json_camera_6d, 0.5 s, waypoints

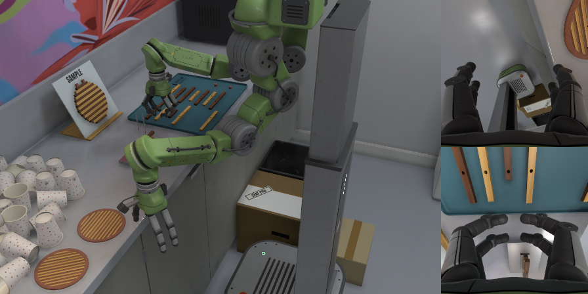R -225 -122 1762, 2 84 54, 92 20 -34, 17, tips 18 -17 131, 18 16 131, -18 17 131, -18 -17 131. L -180 226 1276, 3 83 56, -60 -44 67, 126, tips 18 74 147, 18 -74 147, -18 -74 147, -18 74 147. Base. Camera 940, -3 -83 -56
{"right": {"position": [-0.225, -0.122, 1.762], "rotation": [0.400, -0.503, 0.766, 0.917, 0.205, -0.344], "gripper": 0.017, "thumb": [0.018, -0.017, 0.131], "index": [0.018, 0.016, 0.131], "middle": [-0.018, 0.017, 0.131], "ring": [-0.018, -0.017, 0.131]}, "left": {"position": [-0.180, 0.226, 1.276], "rotation": [-0.802, 0.356, -0.480, -0.597, -0.437, 0.673], "gripper": 0.126, "thumb": [0.018, 0.074, 0.147], "index": [0.018, -0.074, 0.147], "middle": [-0.018, -0.074, 0.147], "ring": [-0.018, 0.074, 0.147]}, "base": [0.000, 0.000, 0.000]}

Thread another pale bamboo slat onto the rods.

{"right": {"position": [-0.211, -0.180, 1.892], "rotation": [0.400, -0.479, 0.782, 0.917, 0.201, -0.346], "gripper": 0.018, "thumb": [0.018, -0.016, 0.131], "index": [0.018, 0.017, 0.131], "middle": [-0.018, 0.018, 0.131], "ring": [-0.018, -0.017, 0.131]}, "left": {"position": [-0.180, 0.226, 1.276], "rotation": [-0.802, 0.355, -0.481, -0.597, -0.436, 0.673], "gripper": 0.126, "thumb": [0.018, 0.074, 0.147], "index": [0.018, -0.074, 0.147], "middle": [-0.018, -0.074, 0.147], "ring": [-0.018, 0.074, 0.147]}, "base": [0.000, 0.000, 0.000]}
